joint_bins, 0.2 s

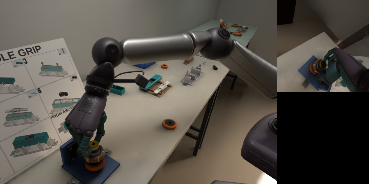R joints -32 65 67 49 -29 65 -50, 348 599 879, 0 0 -100, -50 87 0, 10, tips 18 29 106, 18 64 108, 6 45 63, -10 43 56, -22 41 51. Torso joints 516. Base. Camera 20 760 1263, 63 -58 -52, -64 -76 7

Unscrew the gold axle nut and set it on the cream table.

127 126 129 125 129 132 128 0 128 128 128 128 128 128 128 128 128 128 128 128 128 128 128 128 128 128 128
